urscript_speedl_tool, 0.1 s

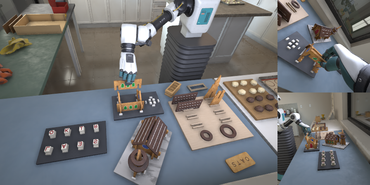R -34 475 557, -20 98 -4, 25 1 -97, 2, tips 15 39 124, 21 57 124, 4 56 123, -10 40 66, -21 39 59. Base. Camera 624, 3 70 71, 100 -4 0

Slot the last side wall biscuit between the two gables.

speedl(in_tool([0.002, -0.002, 0.022, 0.00, 0.00, 0.00]), a=5)
rq_move(255)
set_thumb([0.000, 0.000, 0.000])
set_index([0.000, 0.000, 0.000])
set_middle([0.000, 0.000, 0.000])
set_ring([0.000, 0.000, 0.000])
set_little([0.000, 0.000, 0.000])
set_base([0.000, 0.000, 0.00])
